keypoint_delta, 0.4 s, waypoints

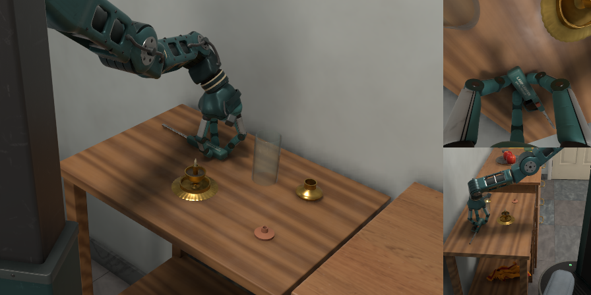R 28 792 1317, 0 100 0, -96 0 27, 30, tips 0 -21 151, 24 14 152, -18 10 151. Base. Camera 812, 2 52 86, 100 -5 0

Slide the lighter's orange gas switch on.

R498502502484501504513501496t500504498i488493495m506497497 B500500500
